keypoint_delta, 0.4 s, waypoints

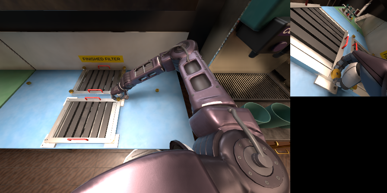R -173 528 338, 1 100 0, -99 1 14, 17, tips 7 25 104, 20 54 105, 6 55 105, -8 34 51, -18 33 46. Base. Head -20 56. Camera 573, 0 83 56, 100 0 0

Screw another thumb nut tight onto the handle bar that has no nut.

R500499502480500493519499508t513528488i498487495m498485493r500501498l500501497 B500500500 E501500
